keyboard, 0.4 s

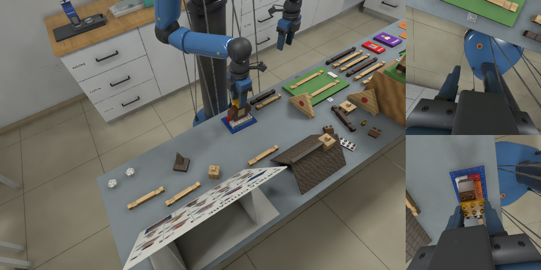R 76 631 629, 1 100 -1, -46 1 89, 41. L 315 600 937, 0 100 0, -79 0 -61, 50. Base. Camera 750, -9 80 59, 99 11 0

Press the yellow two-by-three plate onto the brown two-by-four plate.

R> f1 x10
